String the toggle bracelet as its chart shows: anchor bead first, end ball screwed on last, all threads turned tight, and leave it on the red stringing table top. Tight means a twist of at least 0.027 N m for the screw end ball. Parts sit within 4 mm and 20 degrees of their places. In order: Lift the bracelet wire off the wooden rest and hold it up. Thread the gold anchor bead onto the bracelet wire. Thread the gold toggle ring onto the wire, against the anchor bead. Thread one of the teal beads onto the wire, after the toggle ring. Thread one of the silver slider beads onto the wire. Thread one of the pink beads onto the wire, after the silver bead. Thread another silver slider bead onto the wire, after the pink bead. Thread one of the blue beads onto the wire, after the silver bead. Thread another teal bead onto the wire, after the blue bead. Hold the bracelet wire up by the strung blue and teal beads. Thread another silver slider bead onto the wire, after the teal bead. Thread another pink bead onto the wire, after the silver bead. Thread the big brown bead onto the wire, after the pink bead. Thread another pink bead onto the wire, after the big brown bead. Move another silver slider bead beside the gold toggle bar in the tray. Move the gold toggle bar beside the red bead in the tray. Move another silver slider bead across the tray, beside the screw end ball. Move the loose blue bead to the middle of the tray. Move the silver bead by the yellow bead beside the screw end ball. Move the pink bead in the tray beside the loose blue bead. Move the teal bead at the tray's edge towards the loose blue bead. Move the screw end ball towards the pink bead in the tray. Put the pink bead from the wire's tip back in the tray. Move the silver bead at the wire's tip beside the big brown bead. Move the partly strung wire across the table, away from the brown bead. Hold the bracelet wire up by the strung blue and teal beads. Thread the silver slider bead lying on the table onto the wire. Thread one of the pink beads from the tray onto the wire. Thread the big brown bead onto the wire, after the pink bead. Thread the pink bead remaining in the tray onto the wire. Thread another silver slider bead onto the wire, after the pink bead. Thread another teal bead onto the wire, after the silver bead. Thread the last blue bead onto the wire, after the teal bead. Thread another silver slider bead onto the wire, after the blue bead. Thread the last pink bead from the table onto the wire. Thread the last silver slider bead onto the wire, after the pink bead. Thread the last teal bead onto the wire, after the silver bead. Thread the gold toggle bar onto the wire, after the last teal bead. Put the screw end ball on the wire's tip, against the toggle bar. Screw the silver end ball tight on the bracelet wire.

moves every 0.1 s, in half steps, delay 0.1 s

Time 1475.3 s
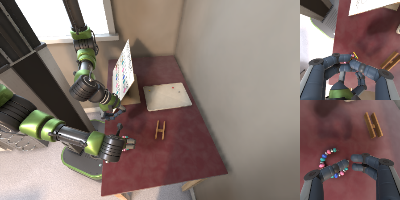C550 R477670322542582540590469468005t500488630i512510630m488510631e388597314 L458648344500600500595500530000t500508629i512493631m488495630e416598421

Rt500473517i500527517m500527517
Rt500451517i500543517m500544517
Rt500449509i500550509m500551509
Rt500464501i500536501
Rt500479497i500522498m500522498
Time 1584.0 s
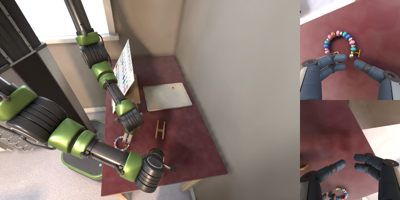C550 R507670291500600501468501405017t500483630i512517631m488516631e425584301 L473678331476596483516522596015t500517629i512484630m488484630e437591390

L504500515512524473500
L504500515512522473500
L506500513512522473500
L503502510512516477500
L502504509513510484500
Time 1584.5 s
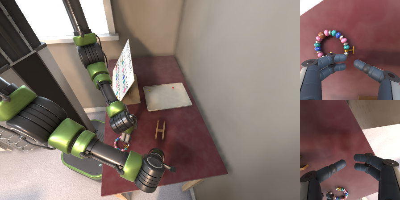C550 R507670291500600501468501405017t500483630i512517631m488516631e425584301 L475679334493600493534509593015t500517629i512484630m488484630e432592392

L499504506511504491500
hold
hold
L498500501502500499500
hold
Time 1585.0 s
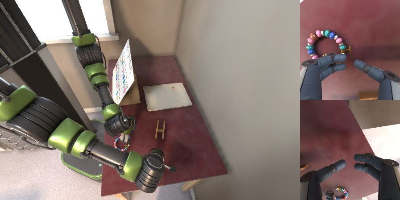C550 R507670291500600501468501405017t500483630i512517631m488516631e425584301 L476679335500600500539500592015t500517629i512484630m488484630e432592390

hold
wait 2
L500500503
L500502503
hold
L498502501
